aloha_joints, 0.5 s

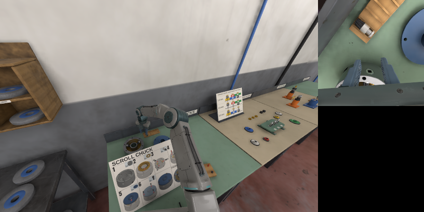R joints -2 61 36 66 -35 64 -117, 671 225 97, -1 0 -100, -40 -92 0, 38. Torso joints 599. Base. Camera 13 144 772, 85 -6 -53, -7 -100 0
[-0.036, 1.058, 0.633, 1.157, -0.609, 1.113, -2.049, 0.35, 0.599, 0.000, 0.000, 0.000]

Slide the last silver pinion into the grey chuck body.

[-0.007, 1.211, 0.735, 0.946, -0.740, 1.205, -2.810, 0.35, 0.599, 0.000, 0.000, 0.000]
